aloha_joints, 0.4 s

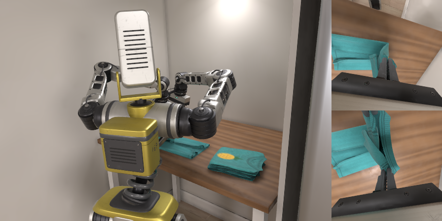R joints 107 11 -105 72 -67 71 80, 515 22 949, 7 22 -97, 38 90 23, 4. L joints 118 21 -108 110 103 -85 61, 390 74 949, 13 19 -97, 37 90 22, 4. Torso joints 339. Base. Camera -796 -406 1424, 89 33 -31, 33 -94 -6
[2.055, 0.364, -1.887, 1.921, 1.802, -1.477, 1.060, 0.03, 1.872, 0.186, -1.840, 1.265, -1.166, 1.244, 1.403, 0.04, 0.339, 0.000, 0.000, 0.000]

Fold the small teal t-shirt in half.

[2.076, 0.437, -1.913, 1.982, 1.803, -1.487, 1.110, 0.00, 1.858, 0.077, -1.828, 1.166, -1.151, 1.259, 1.351, 0.01, 0.339, 0.000, 0.000, -0.058]
